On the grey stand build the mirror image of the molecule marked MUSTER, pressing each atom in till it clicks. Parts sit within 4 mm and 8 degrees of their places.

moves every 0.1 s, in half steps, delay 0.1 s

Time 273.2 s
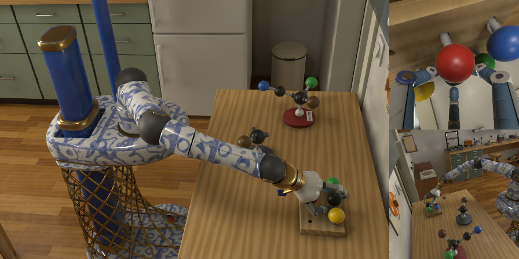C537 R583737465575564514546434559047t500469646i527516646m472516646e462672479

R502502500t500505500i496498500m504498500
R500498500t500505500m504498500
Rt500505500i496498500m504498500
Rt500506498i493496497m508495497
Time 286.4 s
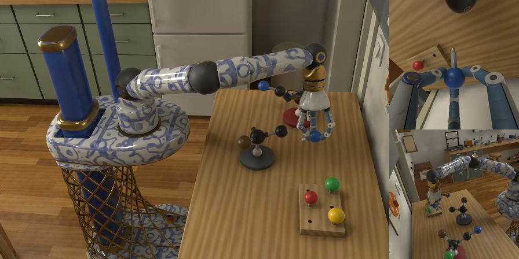C537 R579715512503597476590508542030t500477646i520512646m480512645e498655511

R493498544528458518500e514510514
R492500536526462516500e512506516
R494502526518470512500t500533479i460474465m537478470e514500518
R496502516512480508500t500528484i465477473m532482478e510498516
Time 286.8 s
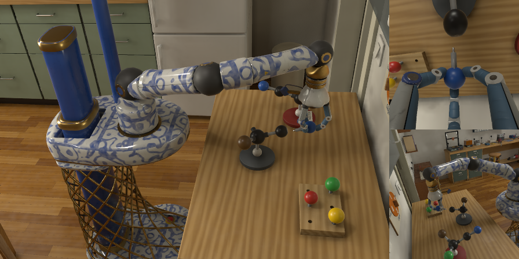C537 R578714522495600497573506568030t500478646i520512646m480512645e501657513

R498500508506490504500t500526486i468478476m529483481e504498508
Re502500502
hold
hold
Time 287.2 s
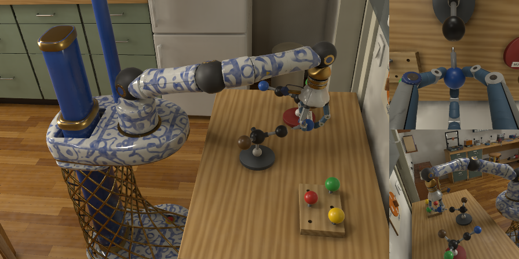C537 R577715524491600502565504576031t500477646i521512646m480512645e502657515

R496502498502504498500
R492504498502506496500
R490504498502506498500
R490502500502504498500
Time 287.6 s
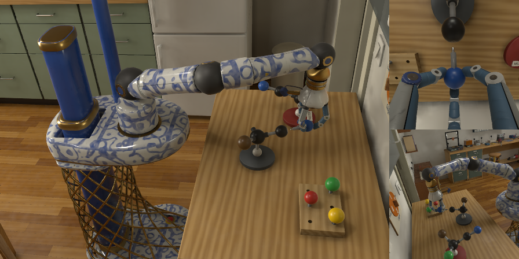C537 R576715524493600503567503574031t500477646i521512646m480512645e501657513

R490502502
R488502500
R490504500
R492504500
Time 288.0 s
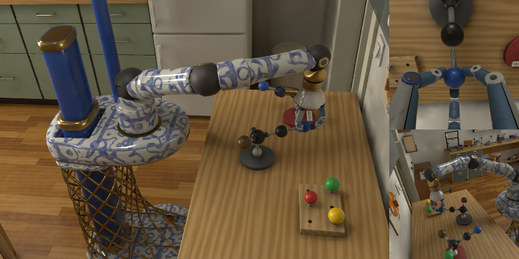C537 R574716525494600504569502573031t500477646i521512646m480512645e498656510

hold
Rt500529483i464476471m533481476
Rt500529484i464476472m533481477
Rt501526486i468478476m529483481
Rt501531482i462475469m535480474
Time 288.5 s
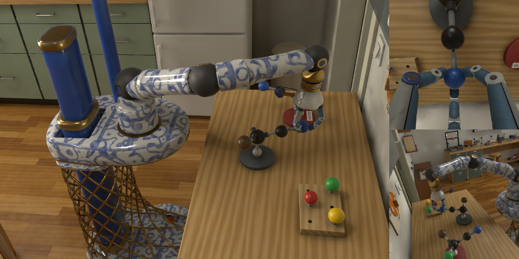C537 R573716525493600504569502573031t500477646i521512646m480512645e498656509

R496502500t501534479i459473464m538478470
R494502500i460474464
R492504500t501528484i465476473m532482478
R488506500t501526486i468477476m529483481
R482510502t501527485i466476474m531482479
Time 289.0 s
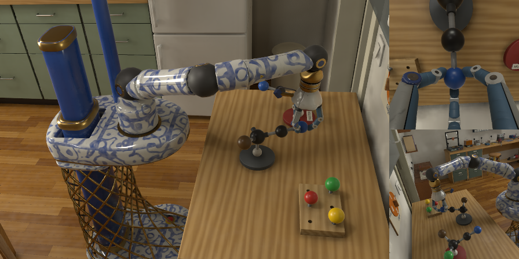C537 R572716525494600504569502573030t500478645i521512646m480512645e497656509

R476514504500500502500t501530483i463474469m535479474
R478512504t500533479i460474465m540476467
Rt500533479i459473463m542475465
R492506502
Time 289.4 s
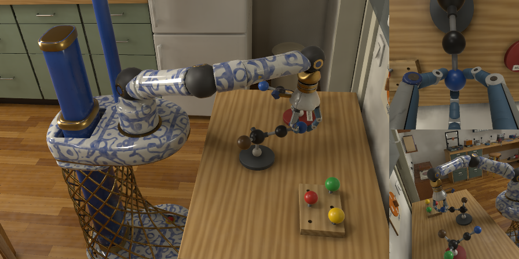C537 R571717525494600504569501573031t500480644i518515646m478514645e495655507

R502502502
R506500502500502502500
R506498502
R506498502
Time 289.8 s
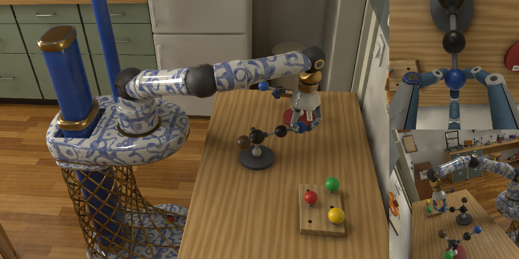C537 R571717525493600504568502573030t500480645i519515646m479513645e496655508

Rm540476467
hold
hold
R500500500t500519491i475485486m523486487
R498500500t500501500i499500500m501500500
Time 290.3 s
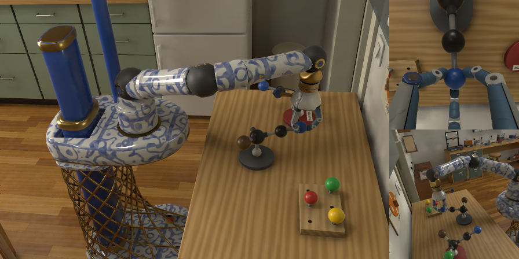C537 R571717525493600504569502573030t500479645i520514646m480513645e496655508

Rt500499500i501500500m499500500
Rt500499500i501500500m499500500
Rt500498499i501500499m499500499
R500500500
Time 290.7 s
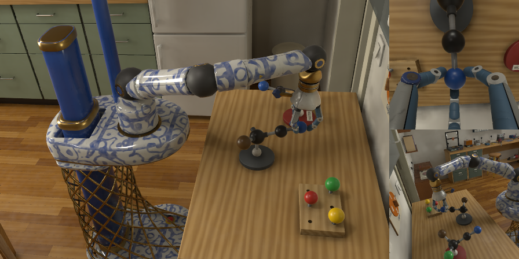C537 R571716525493600504569502573035t500476646i522515647m477514646e496655508

R500496500t500498500i501500500m499501500
R502474500498500500500t500492501i508503500m493504501
R504450498494500500500t500491501i510504500
R508440488478496500500t500492501i508503500m494503501
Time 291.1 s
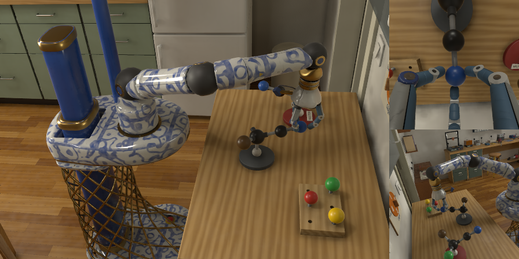C537 R572713525493600503569503572044t500471646i526516646m474516646e496654509

R514440474462490498500i503501500
R525456442460482493500
R533478410468476488500t500499500m499500500
R533506388486472482500t500499500
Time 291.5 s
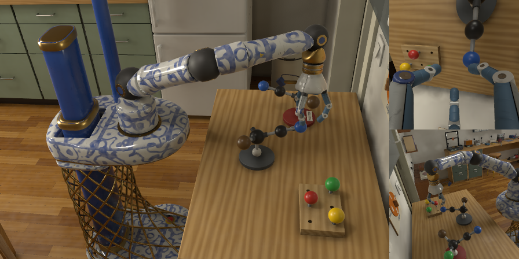C537 R576703515497598479562519576054t500466646i531518646m470518647e498648516

R527528386502468476500
R517548392516468472500
R509560402524470468500
R503568414528472468500
